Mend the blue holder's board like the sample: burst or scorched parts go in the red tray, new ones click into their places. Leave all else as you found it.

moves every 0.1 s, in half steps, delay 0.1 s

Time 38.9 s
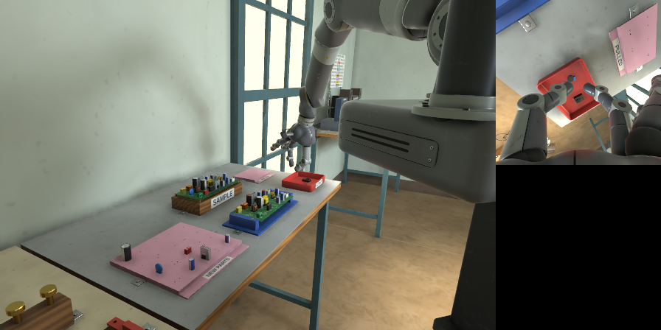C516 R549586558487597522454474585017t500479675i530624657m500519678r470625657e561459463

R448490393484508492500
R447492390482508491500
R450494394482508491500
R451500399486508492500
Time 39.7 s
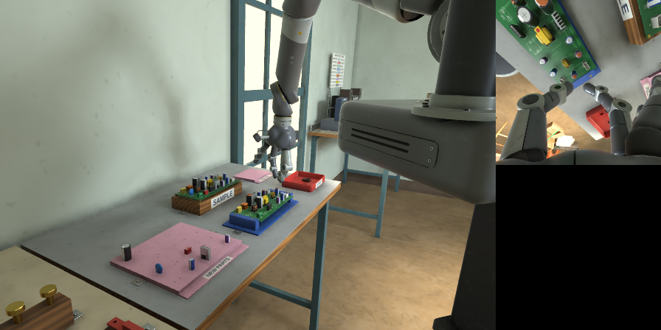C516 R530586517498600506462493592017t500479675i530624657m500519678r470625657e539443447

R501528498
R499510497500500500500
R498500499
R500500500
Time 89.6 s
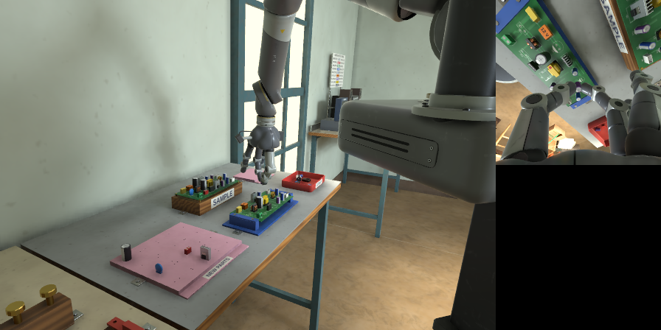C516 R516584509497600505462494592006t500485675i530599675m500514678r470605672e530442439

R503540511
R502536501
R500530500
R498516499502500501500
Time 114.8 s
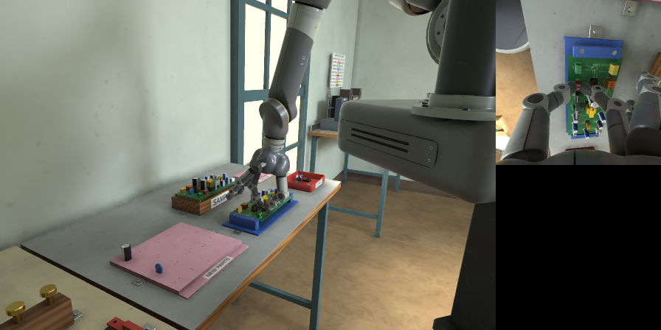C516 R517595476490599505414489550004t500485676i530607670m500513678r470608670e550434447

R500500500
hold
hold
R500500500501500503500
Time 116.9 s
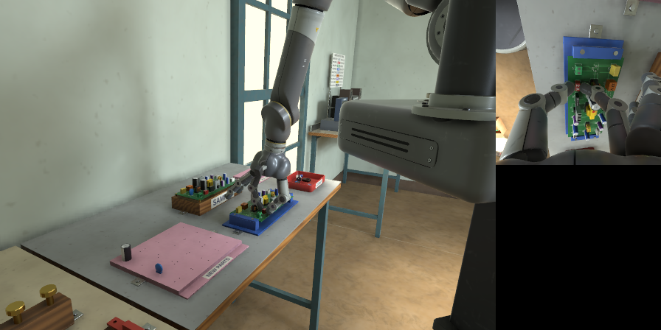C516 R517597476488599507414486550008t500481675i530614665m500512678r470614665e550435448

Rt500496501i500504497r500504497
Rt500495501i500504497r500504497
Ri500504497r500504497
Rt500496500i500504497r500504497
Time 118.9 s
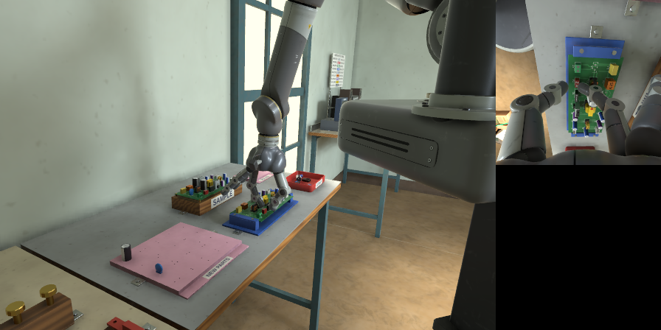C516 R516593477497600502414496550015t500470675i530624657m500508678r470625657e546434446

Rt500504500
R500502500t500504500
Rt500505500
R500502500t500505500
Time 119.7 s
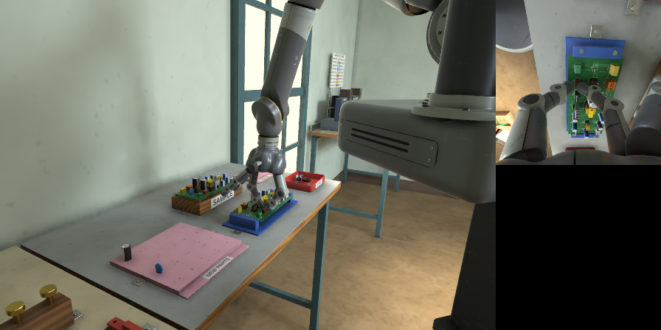C516 R516594477497600502414496550004t500480676i530625657m500507678r470625657e546435446

R501508498t500505500
R503510499t500505500m500501501
R503512499t500505500
R503514499t500504498i500499501m500494498r500499501
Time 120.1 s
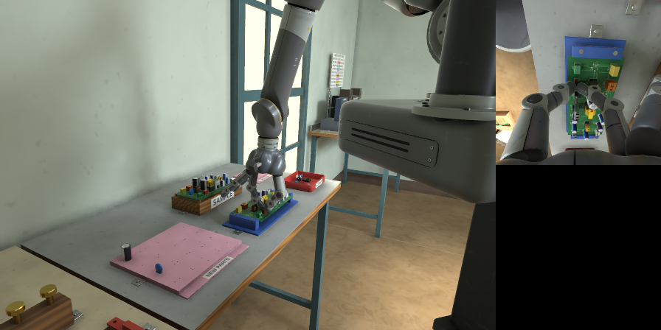C516 R516595477496600502414496550000t500484676i530625657m500506677r470625657e546436446

R501516498i500497503r500496503
R502516496i500496503r500495505
Rr500495504
R504514497i500498501r500496503
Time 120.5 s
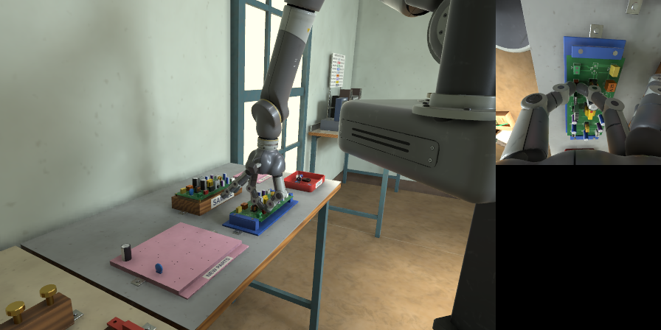C516 R516596477496600502414496550000t500484675i530621660m500505676r470621660e546436446

Ri500497503r500497502
hold
hold
R504508497t500502499i500499500m500497499
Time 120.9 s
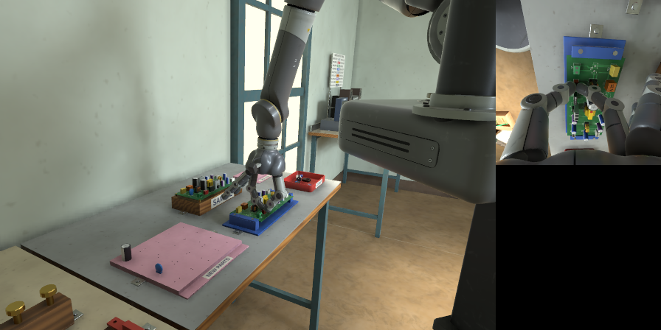C516 R516596477496600502414496550000t500484675i530619662m500505676r470617663e546437446

R504498497t500501500i500503497m500499500
R504478497t500498500i500505496m500501500
R500456496t500497500i500507494m500503500
R490440488500496500500i500508493m500508500r500503498
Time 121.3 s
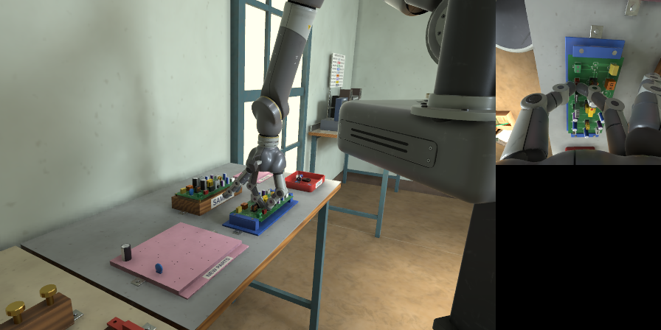C516 R516593477497600502414496550000t500483675i530618663m500506676r470617663e546435446

R478440473498488499500t500499500i500505496m500509501r500505496
R456460447498476499500i500505496r500505496
R436484425500462500500m500504501r500504497
R425498415500450500500m500502501r500503498
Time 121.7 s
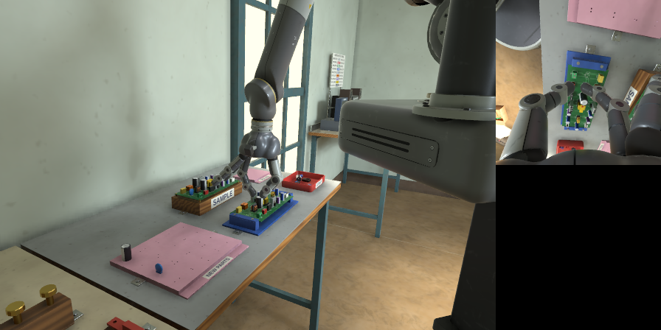C516 R509582468496600501407496538010t500481675i530624658m500514677r470622659e547426439

R424504410500444500500
R424506410500438500500i500502498
R424506412500434500500m500501500r500501499
R423504411499432502500
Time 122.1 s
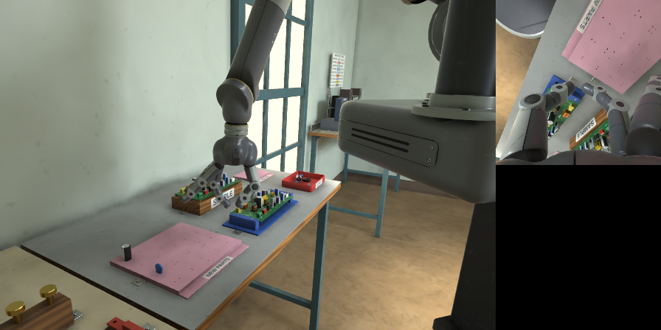C516 R494583451496600500400496500011t500481675i530623659m500516678r470623658e537425432

R425504410499432502500i500503497
R425504410499432502500
R424504412499436502500
R424504412500440500500
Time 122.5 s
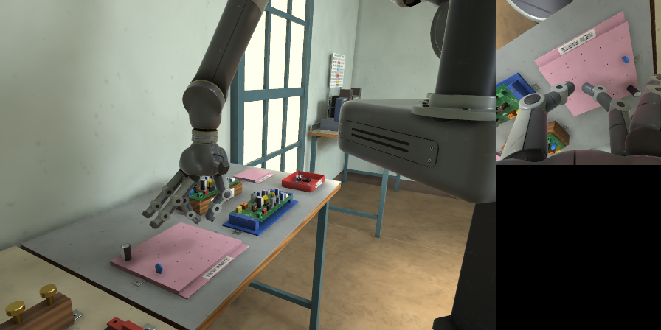C516 R474584429496600497418495444012t500481675i530623659m500517678r470623658e528429426

R426506413500446500500
R431516420499456502500
R443528433499468502500
R465540459499482502500
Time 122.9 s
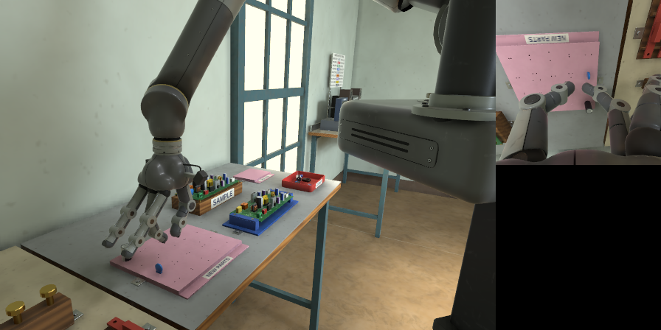C516 R459587410498600496444495417012t500481675i530622659m500517678r470623658e518435421

R485544481499492502500
R496542495
R500534500
R502518501
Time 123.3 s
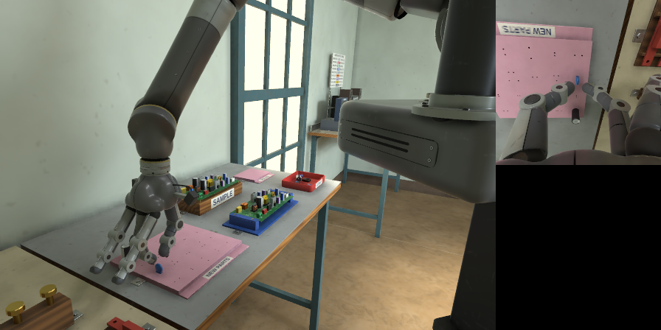C516 R455595406498600495450495414012t500481675i530622659m500517678r470623658e511444419

hold
R500500500
hold
R500502500
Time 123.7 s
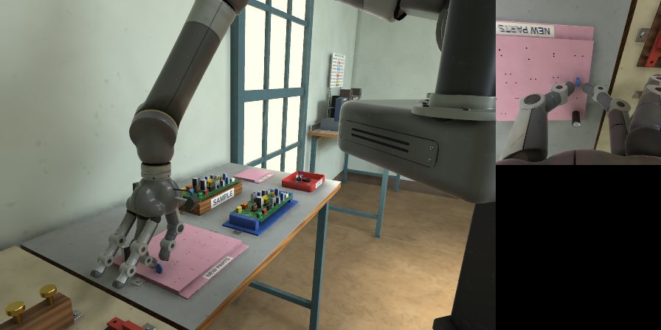C516 R455597406497600495450495414012t500481675i530622659m500517678r470623658e511446419

R502506501500498500500
R503514499500494500500
R500516500
R500514500502496501500
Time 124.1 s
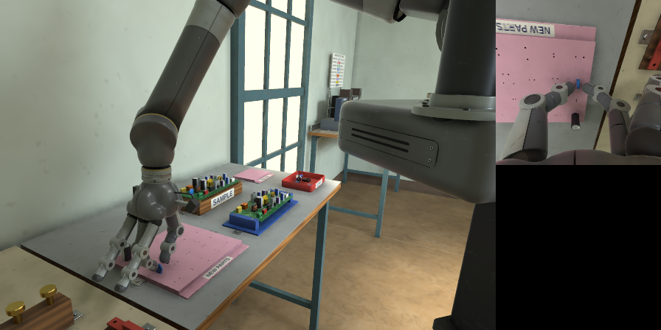C516 R455600406498600495452495413012t500481675i530622659m500517678r470623658e510447419

hold
R501502498
hold
hold
Rt500503500i500502498m500496500
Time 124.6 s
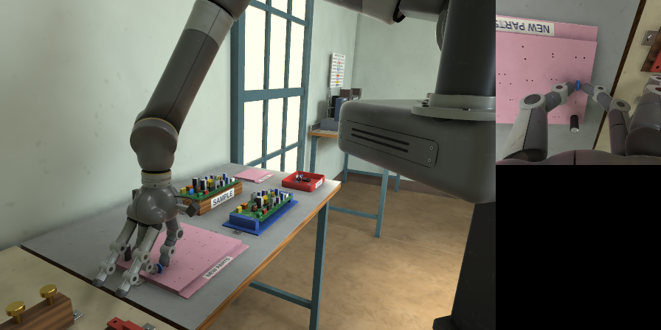C516 R455601406497600496453495412012t500481675i530622659m500517678r470623658e509448419

Rt500504500
Rm500496500
Rt500504500m500495500
Rt500504500
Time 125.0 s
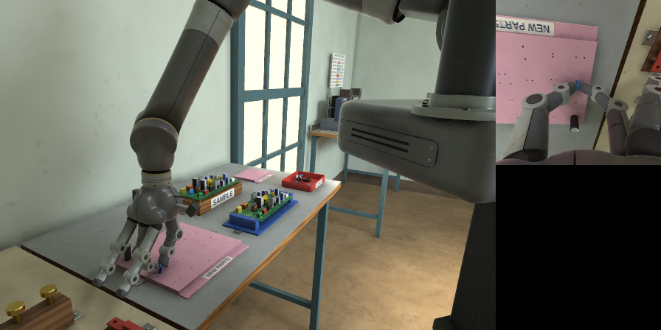C516 R455601406497600496453495412006t500484675i530622660m500513678r470623658e509448419

Rt500499500m500499500
Rt500507497i500501499m500487494r500499500
Rt500516492i500498502m500474486r500496503
Rt500523488i500494505m500466479r500493506
Ri500492506m500468481r500493505
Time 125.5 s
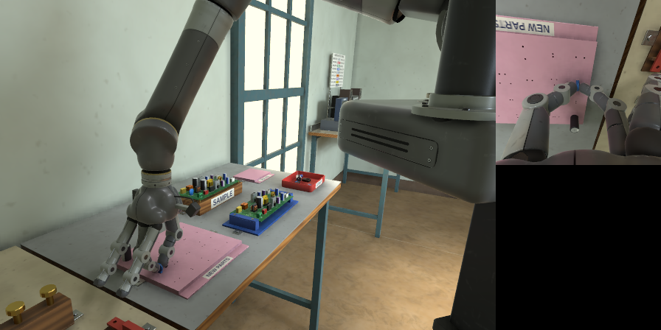C516 R455601406497600496453495412001t500486675i530620661m500510677r470619662e509448419

Rt500522489i500492506m500467481r500495504
Ri500493505r500495503
Ri500493504r500494504
Ri500494504
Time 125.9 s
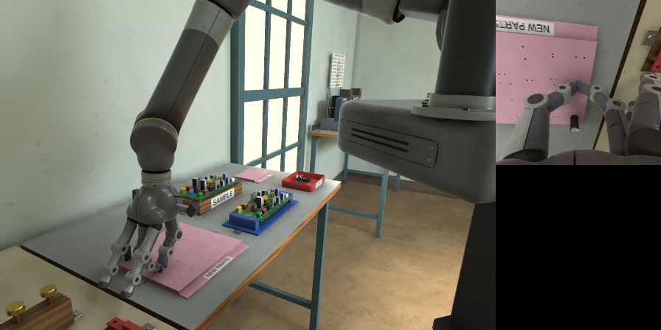C516 R455601406497600496453495412000t500487674i530612668m500510677r470611668e509448419

Ri500495503r500494504
Ri500494503
Ri500496502
R502498501i500496502r500499500
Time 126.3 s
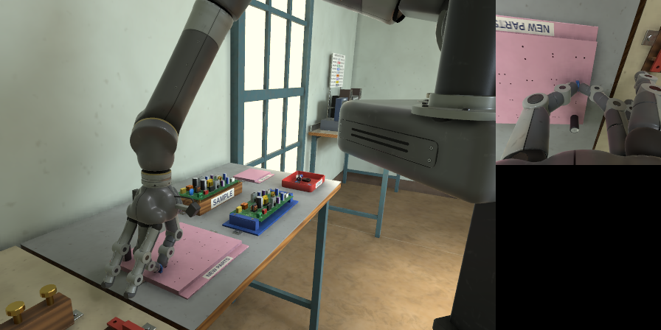C516 R455601406497600496453495412000t500487674i530604672m500510677r470604672e509448419

R502492501i500496502r500501499
R500482500r500500499
R500462500i500497501r500497501
R503444504i500497501r500496502
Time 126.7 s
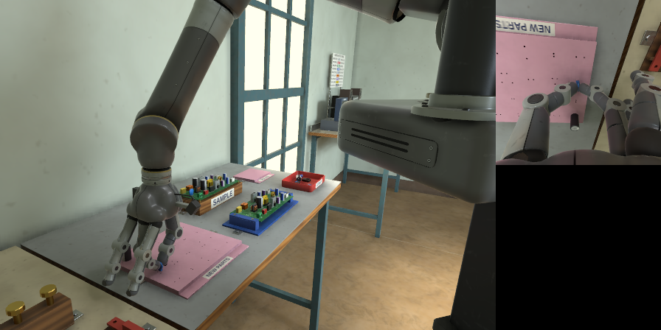C516 R455599406497600496453495412000t500487674i530599675m500510677r470603672e510447419

R517438520498510499500i500497501r500494503
R533442545498522499500
R552460573500538500500
R565482591500552500500r500497501
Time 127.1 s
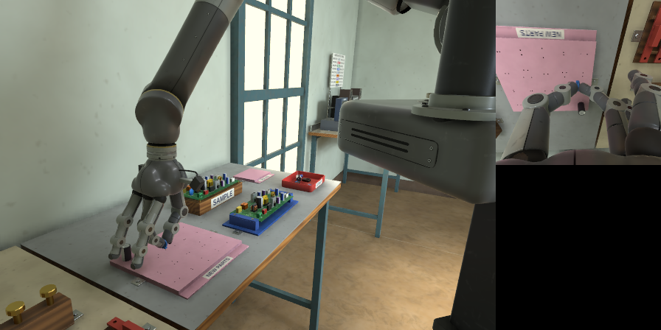C516 R459586411497600496446495416000t500487674i530596676m500510677r470598675e518436421

R572494599498564499500
R573496602498574499500
R574496600500578500500
R572494599500578500500
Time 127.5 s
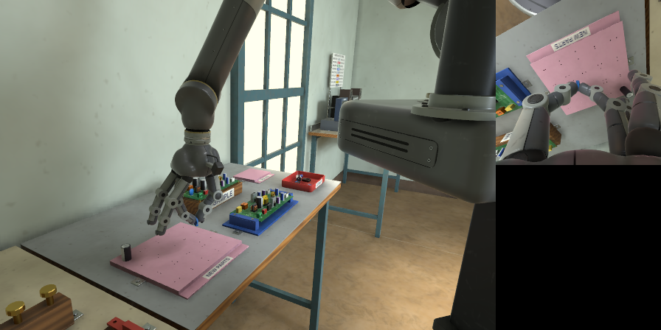C516 R474584432495600497413494451000t500487674i530595676m500510677r470595676e528430427

R572494599500578500500
R573494602501576498500
R574496600501570498500
R569500596502560501500
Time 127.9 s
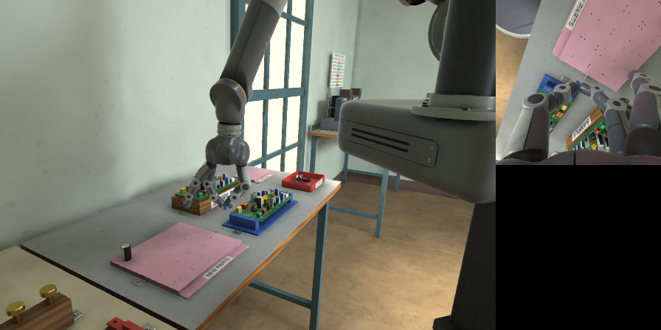C516 R490582455494600501401494509000t500487674i530595676m500510677r470595676e537427432

R559514581502546501500
R545528560501532498500
R525540534501516498500
R507542513
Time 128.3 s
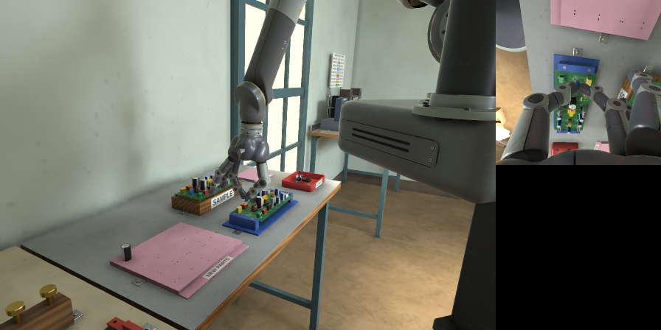C516 R503584471495600503410494543000t500487674i530595676m500510677r470595676e542429439

R502538501
R500530500
R500518500
hold
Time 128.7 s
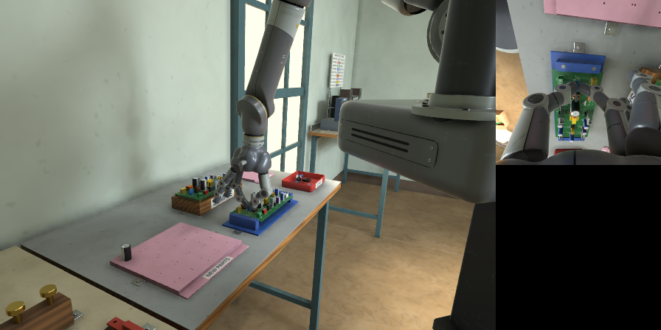C516 R505594474495600503412494547000t500487674i530595676m500510677r470595676e540436443

hold
hold
hold
R498500499
R498502499
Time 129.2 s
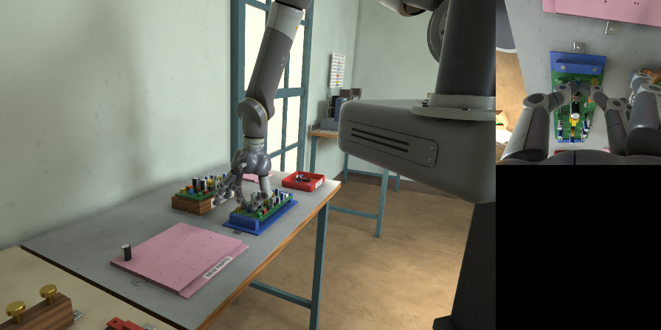C516 R505595474495600504412494546000t500487674i530595676m500510677r470595676e540436443

R500504500
R500506500
R500506500
R500506500
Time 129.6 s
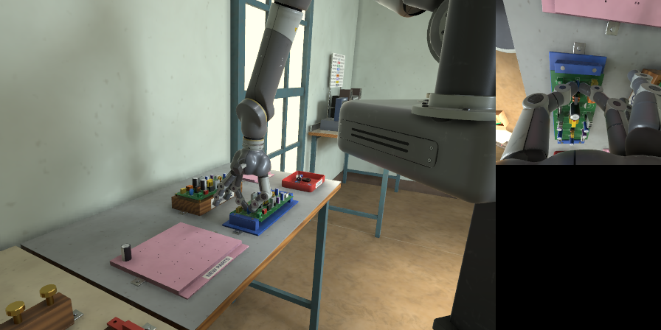C516 R505595474495600504412494546000t500487674i530595676m500510677r470595676e539437443

hold
hold
R500504500
R500508500
R500512500
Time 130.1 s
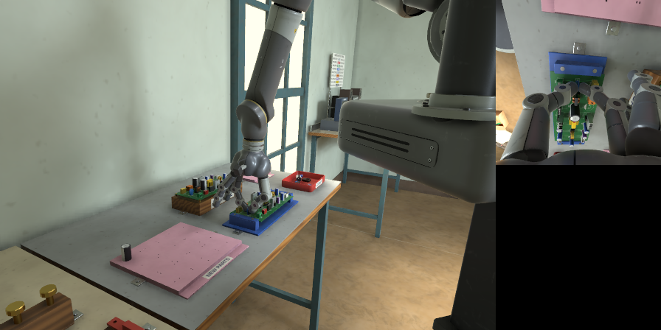C516 R505596474495600504412494546000t500487674i530595676m500510677r470595676e539438443

R500514500
R500518500
R500518500
R500518500
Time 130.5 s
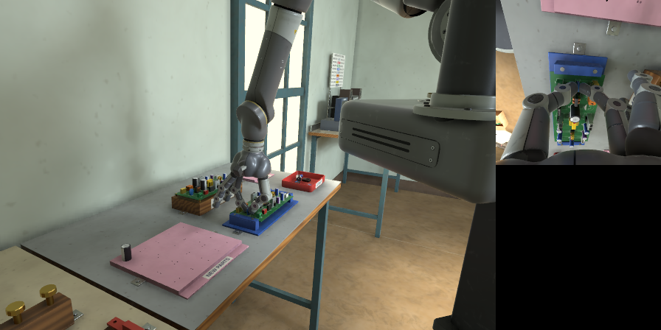C516 R505597474495600504412494546000t500488674i530595676m500510677r470595676e539438443

R499518502500500500500
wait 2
R500510500t500511496m500482492
R500500500t500499500m500499500
R500498500t500499500m500501500
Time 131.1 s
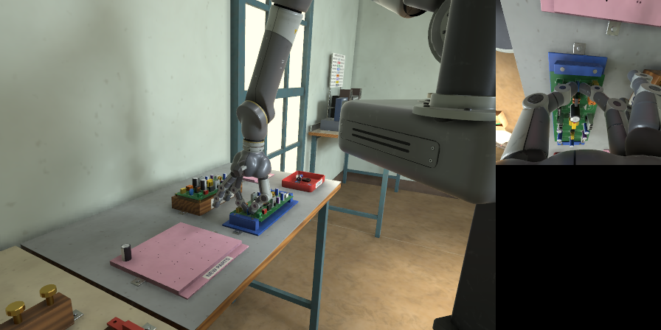C516 R505596474495600504412494546000t500487674i530595676m500510677r470595676e539438443

R500498500t500498500m500502500
Rt500499499
R499494502
R500488500
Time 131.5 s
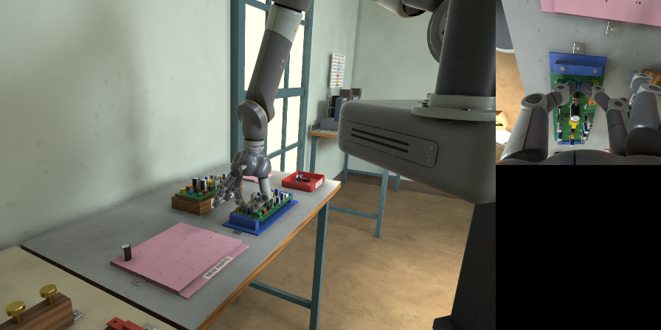C516 R505596474495600504412494546005t500484675i530595676m500513677r470595676e539437443

R500482500
R500480500i500504498m500501500r500504498
R500480500t500499501i500515492m500503500r500516492
R500488500t500498502i500520489m500503501r500517491
